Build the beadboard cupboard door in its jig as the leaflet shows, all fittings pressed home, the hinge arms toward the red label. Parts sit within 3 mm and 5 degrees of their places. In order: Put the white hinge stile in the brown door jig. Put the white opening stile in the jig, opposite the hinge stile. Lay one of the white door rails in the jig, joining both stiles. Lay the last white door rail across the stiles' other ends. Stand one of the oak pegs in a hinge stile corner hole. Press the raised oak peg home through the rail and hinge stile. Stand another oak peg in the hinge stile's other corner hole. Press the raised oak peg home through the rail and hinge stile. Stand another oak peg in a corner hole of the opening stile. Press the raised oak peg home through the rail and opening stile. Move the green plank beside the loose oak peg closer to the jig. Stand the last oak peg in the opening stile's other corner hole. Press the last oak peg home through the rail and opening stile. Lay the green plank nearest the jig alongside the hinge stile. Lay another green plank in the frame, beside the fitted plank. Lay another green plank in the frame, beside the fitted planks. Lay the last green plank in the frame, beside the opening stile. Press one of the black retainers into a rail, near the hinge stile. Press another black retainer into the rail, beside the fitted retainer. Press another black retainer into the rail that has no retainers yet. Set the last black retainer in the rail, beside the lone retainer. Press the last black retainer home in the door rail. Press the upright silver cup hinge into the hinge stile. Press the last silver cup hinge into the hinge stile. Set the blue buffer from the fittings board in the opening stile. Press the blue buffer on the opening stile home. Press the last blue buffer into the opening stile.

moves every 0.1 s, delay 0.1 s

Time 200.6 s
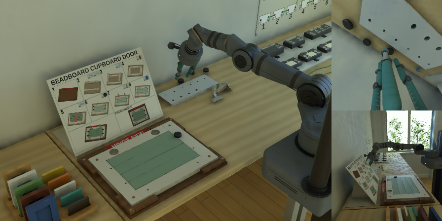C536 R518771701480587545534549420046e576710629

hold
hold
hold
R499506502
R498511505
R497513506
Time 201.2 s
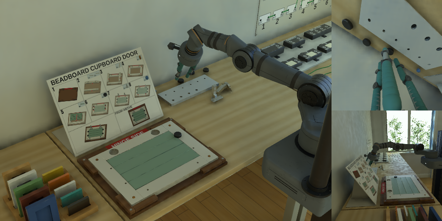C536 R518773701481587545534549420046e576712629

R497511504
R498506502
hold
R500500500
R500500500500500500485
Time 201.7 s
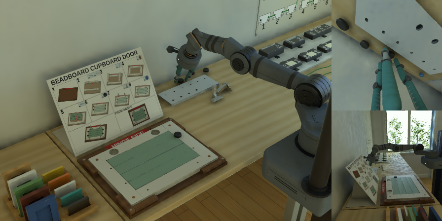C536 R517776703480587545534549420046e575714630

R500500500
hold
hold
hold
hold
hold
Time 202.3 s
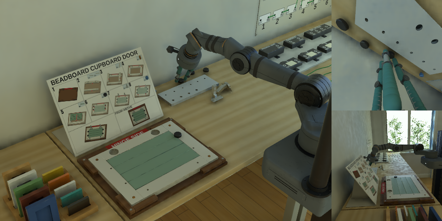C536 R517776703480587545534549420035e575714630

R500500500500500500506
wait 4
R500490499
R500481496500501500500
R502480482499506500500
R504487466498511499500
R505492454497514499500
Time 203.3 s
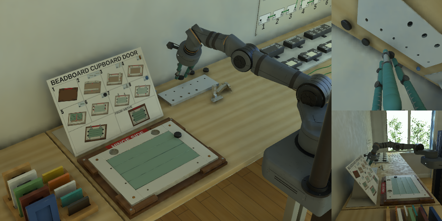C536 R517769695484588546527548417035e575709625

R505494448497516499500
R505495446497516499500
R505496445497514498500
R506496445497514498500
R506496444498514498500
